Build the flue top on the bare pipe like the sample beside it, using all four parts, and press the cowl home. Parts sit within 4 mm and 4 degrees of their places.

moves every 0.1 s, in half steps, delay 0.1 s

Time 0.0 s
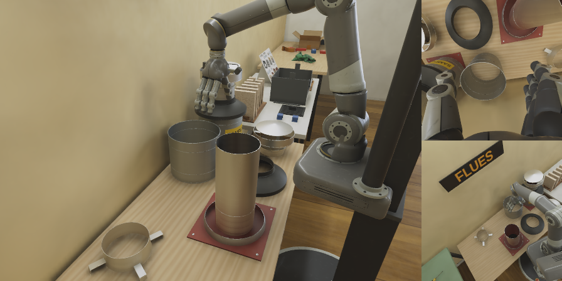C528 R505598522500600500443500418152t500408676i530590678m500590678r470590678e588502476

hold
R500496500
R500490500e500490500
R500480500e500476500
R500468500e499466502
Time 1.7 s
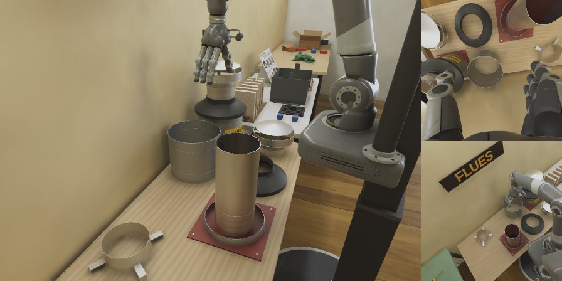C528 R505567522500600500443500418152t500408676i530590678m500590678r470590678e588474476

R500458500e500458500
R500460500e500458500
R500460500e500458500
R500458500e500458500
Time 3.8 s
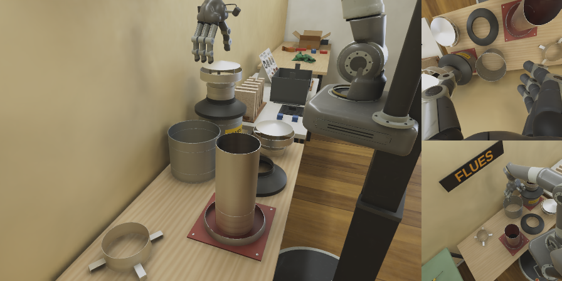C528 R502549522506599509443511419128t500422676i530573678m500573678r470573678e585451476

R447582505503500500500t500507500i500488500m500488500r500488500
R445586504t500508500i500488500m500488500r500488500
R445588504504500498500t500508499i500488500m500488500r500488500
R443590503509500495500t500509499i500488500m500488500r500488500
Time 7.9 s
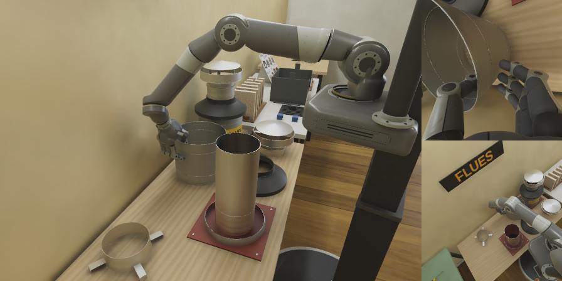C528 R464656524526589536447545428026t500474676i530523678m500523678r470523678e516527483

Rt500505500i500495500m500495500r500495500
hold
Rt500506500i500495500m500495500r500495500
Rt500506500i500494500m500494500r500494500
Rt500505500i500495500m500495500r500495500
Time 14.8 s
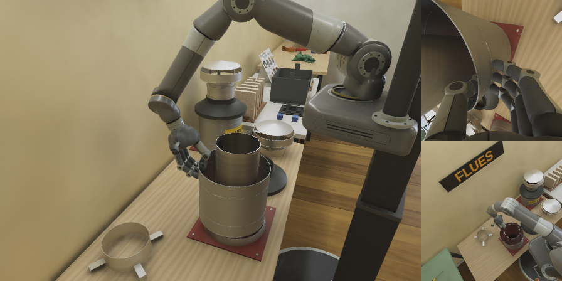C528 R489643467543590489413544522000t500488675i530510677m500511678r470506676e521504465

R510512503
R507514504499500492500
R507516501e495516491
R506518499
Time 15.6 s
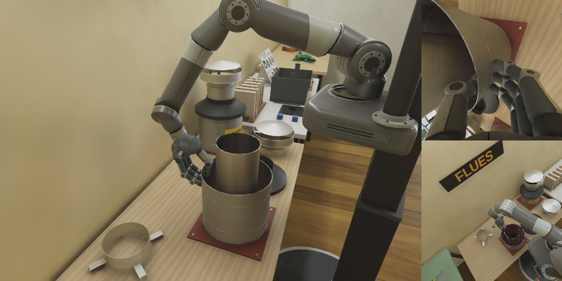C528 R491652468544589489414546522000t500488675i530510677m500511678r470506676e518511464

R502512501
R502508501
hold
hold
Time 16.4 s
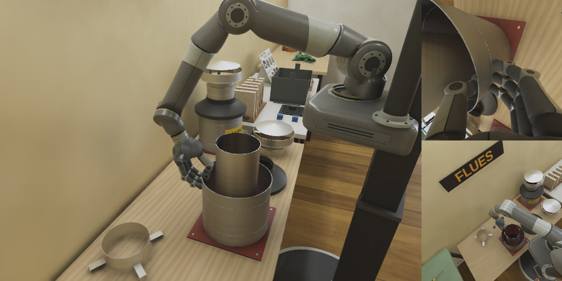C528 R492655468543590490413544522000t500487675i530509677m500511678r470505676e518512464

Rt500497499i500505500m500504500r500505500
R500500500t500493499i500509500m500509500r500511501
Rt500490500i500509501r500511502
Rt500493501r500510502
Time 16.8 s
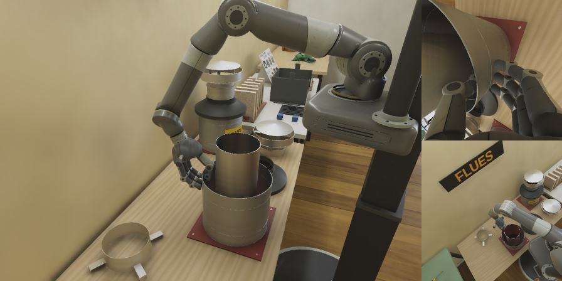C528 R491655468544589489414545522009t500483675i530514677m500515678r470511676e517513465

Ri500504501
R502496501
R500480500m500501500r500502500
R497460500
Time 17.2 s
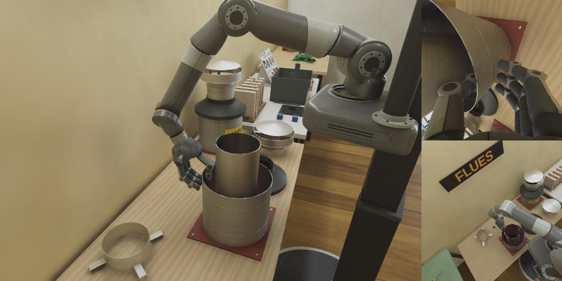C528 R491655468544589489414546522021t500476676i530521678m500521678r470520678e517513465

R496436502r500501500
R494420501
R487420497499500502500
R481432492496502502500
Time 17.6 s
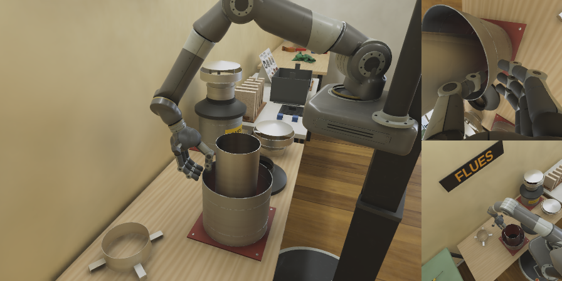C528 R490642468544589489414545522022t500476676i530521678m500522678r470521678e521503464

R466458482493508505500
R450486472490512510500
R443506466483514514500
R444518464479518519500
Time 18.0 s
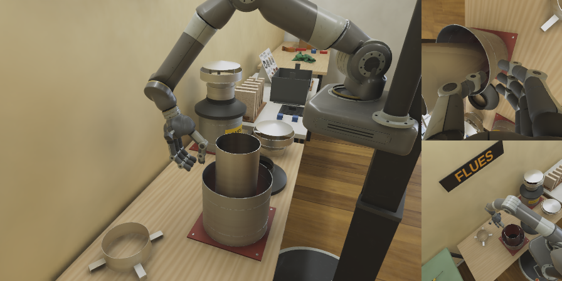C528 R483632464539591483413542525022t500476676i530521678m500522678r470521678e524498466

R449526468479520522500
R453528469478518523500
R456530469478518523500
R455532470477518525500
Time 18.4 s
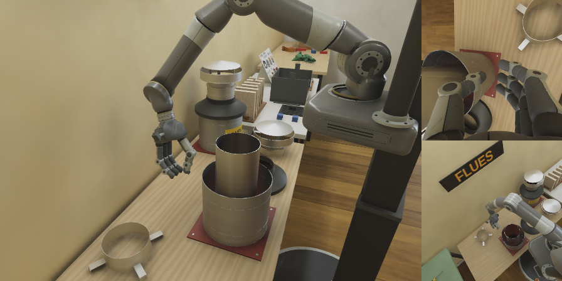C528 R471637456522591465411533530022t500476676i530521678m500522678r470521678e523502473

R452534470477518525500
R453538469478518526500
R451540468478516526500
R450540469478514526500
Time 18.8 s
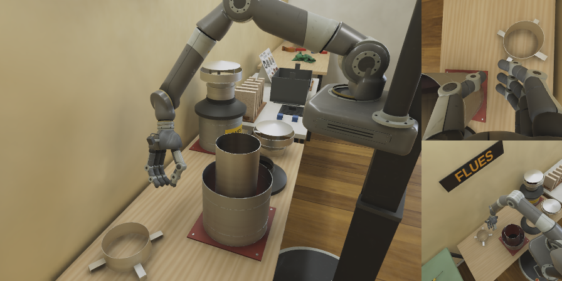C528 R460644449500586449410523537022t500476676i530521678m500522678r470521678e522508484

R447544469477514528500
R444550467477514528500e501592565
R442560463480514527500e503608557
R439566460480512527500e504626545
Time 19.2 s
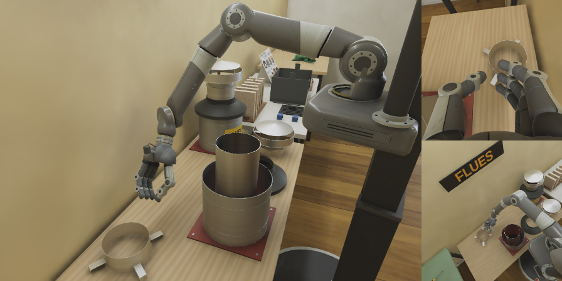C528 R449652443482576438410513542022t500476676i530521678m500522678r470521678e521524497

R442564463482510524500
R449558471485510521500
R465546479490508515500
R482534488494506511500
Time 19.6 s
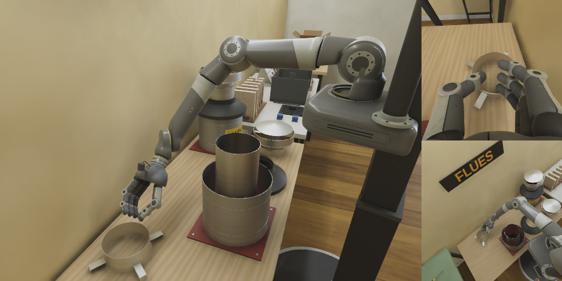C528 R434667434464561430412503548022t500476676i530521678m500522678r470521678e522550502

R492518494
R498506499
hold
hold
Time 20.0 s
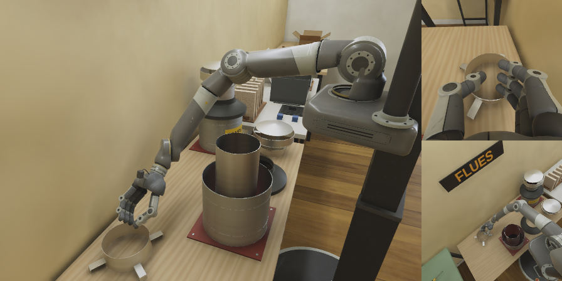C528 R432671432459557429413500550022t500476676i530521678m500522678r470521678e523558502

Ri500501500r500501501
Rt500490503i500515504m500510503r500516505
Rt500468507i500548505m500532506r500551505
Rt500445504i500578494m500554504r500581491
Rt500445499i500584478m500558497r500582478
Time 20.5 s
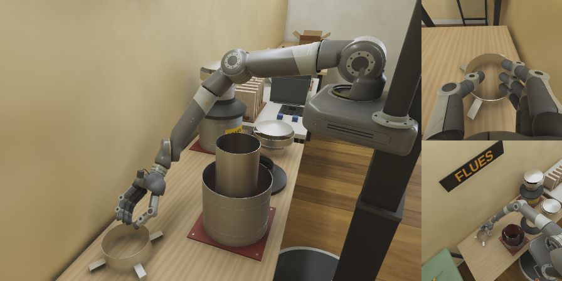C528 R432671432459557429414500550041t500468679i530536683m500532681r470538683e523558503

Rt500456494i500560474m500541494r500549481
Rt500474493r500522487
Ri500513490r500513490
hold
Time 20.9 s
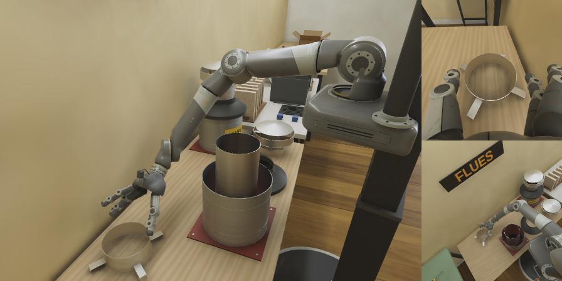C528 R432671432459557429414500550152t500413678i530619661m500588679r470614665e523558503

R500504500t500498499r500508494
R500520500
R501538498r500501499
R501550496
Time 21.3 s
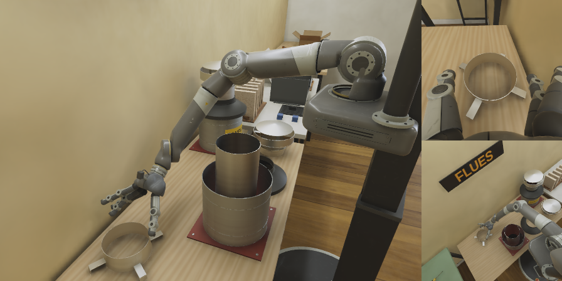C528 R432673432459557429414500550152t500408676i530625657m500590678r470625657e523560502

R498554496
R495544491
R490528484
R488514480
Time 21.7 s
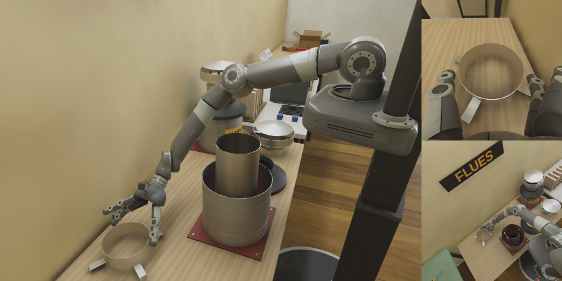C528 R431684431459557429413500550152t500407676i530625657m500590678r470624657e523570496

R490506481
R493500489
hold
hold
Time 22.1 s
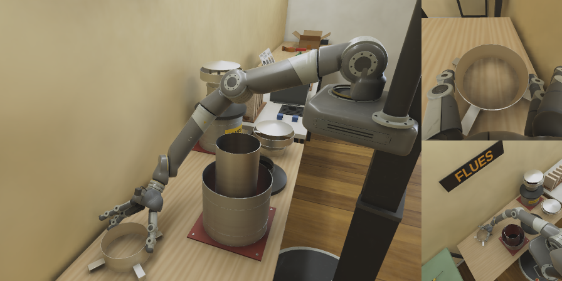C528 R429686427459557429413500550152t500407676i530625657m500590678r470624657e522573492

Rm500496500
hold
Rm500498500
Rt500515505i500497502m500479506r500497503
Rt500531509i500494505m500453508r500493506
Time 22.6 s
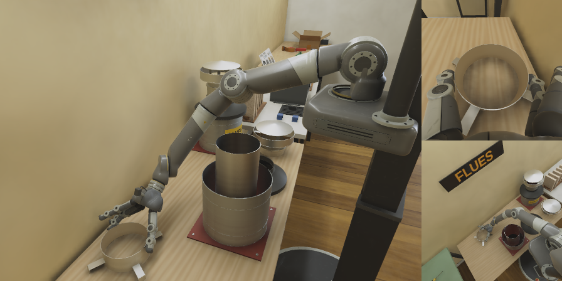C528 R429686427459557429414500550152t500407676i530625657m500588678r470624657e522573492

Rt500544509i500493506m500431504r500493506
Ri500492506m500432503r500492506
Rt500542507i500492506m500431502r500492506
Ri500492506r500492506
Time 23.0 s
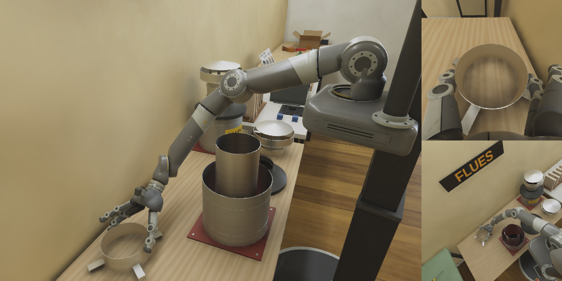C528 R429686427459557429414500550150t500413678i530616664m500586679r470616664e522573492

Ri500492505r500492505
Ri500492505r500492505
R501496498i500492505r500492505
R500482500i500492505r500492505
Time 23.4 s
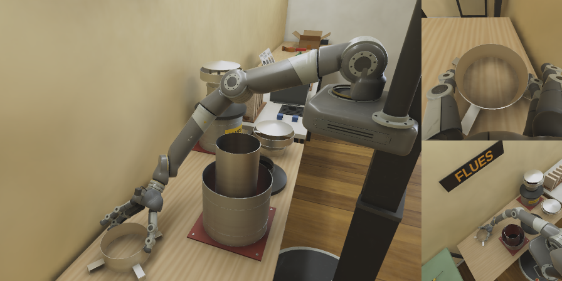C528 R429686427459557429414500550150t500413678i530608670m500586679r470608670e522573492

R500464500t500540507i500492505r500492504
R503440503500498500500
R512424502
R517410504500496500500i500499500r500496501
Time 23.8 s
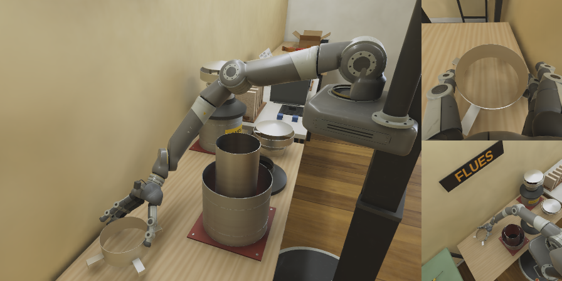C528 R430676427459558429413500550150t500413678i530599675m500586679r470598675e522566496

R523402506500494500500
R529398509500490500500
R534400510498486499500i500498500
R535402511497480500500
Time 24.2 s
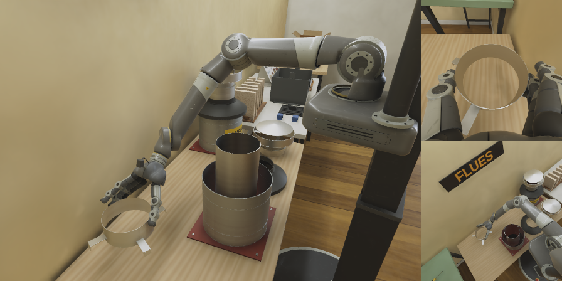C528 R435655429462558428411499546150t500413678i530598675m500586679r470594676e523546505

R538404513497476500500i500497501
R543406517498474499500
R544408519498472499500
R544408519498468499500
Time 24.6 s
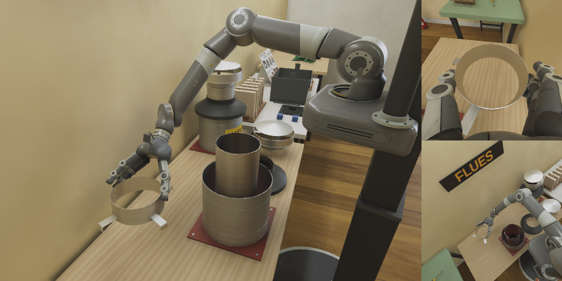C528 R445635432475558422405499530150t500413678i530595676m500586679r470594676e526526508

R546410520498466499500
R550410521498466499500
R552412522500466500500
R553414523500468500500
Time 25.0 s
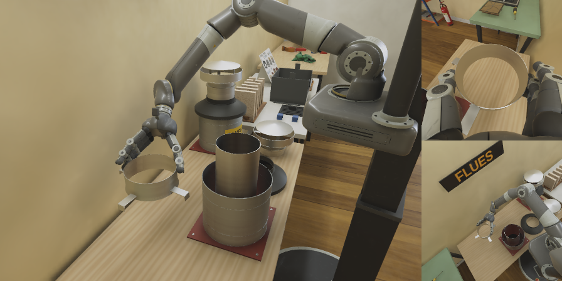C528 R456615436494558418400499507150t500413678i530594676m500586679r470594676e531511508

R555416525498468499500
R558420527500468497500
R561422530500468497500
R566428534498470499500
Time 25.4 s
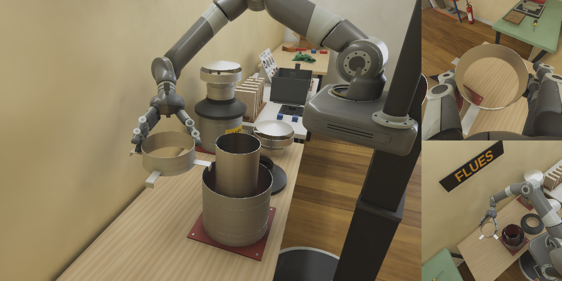C528 R469597442513558420401499484150t500413678i530594676m500586679r470594676e537498507

R569434536498470499500
R575444538497468497500m500430501
R581458541497466497500
R588476541500464497500e520478501
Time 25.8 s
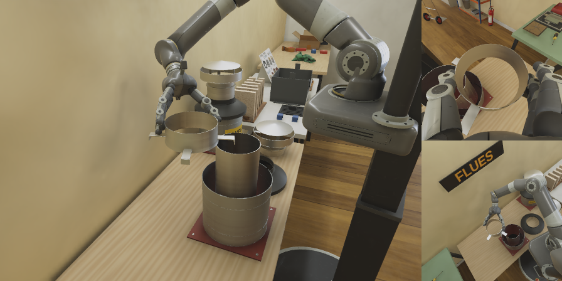C528 R485584449530558424407499462150t500413678i530594676m500586679r470594676e544489508

R589492540500462497500
R589508537500462497500
R584520536498464499500
R573526531498470499500
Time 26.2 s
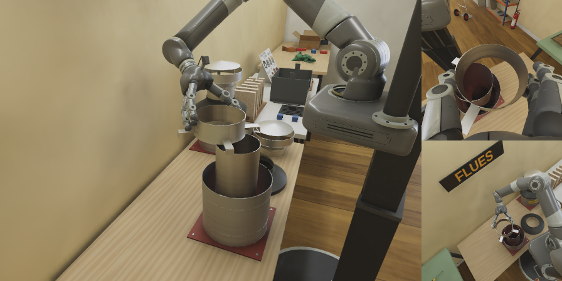C528 R505584458549558435421499439150t500413678i530594676m500586679r470594676e549485509

R558526524500476497500
R538526513500484497500
R521524507501490498500
R509512505
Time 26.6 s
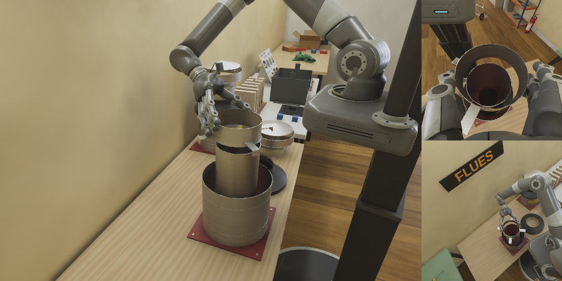C528 R516589462558557442430499428150t500413678i530594676m500586679r470594676e550485511

hold
hold
hold
R498508499498500499500
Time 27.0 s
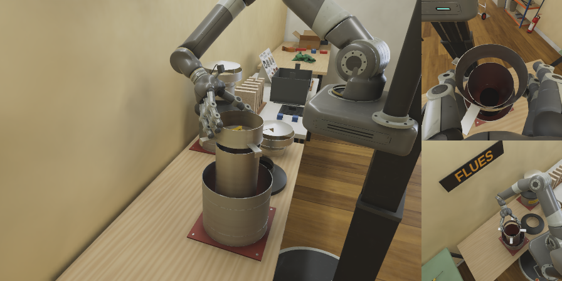C528 R517591463560558444432500427150t500413678i530594676m500586679r470594676e549486511

R500518497
R500522500498500499500
R500522500498500499500
R500522500
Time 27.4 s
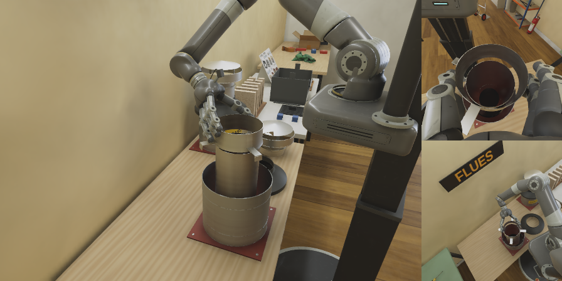C528 R517594463560557444432500427150t500413678i530594676m500586679r470594676e548488512

R502526501
R502536501
R500548500
R500560500
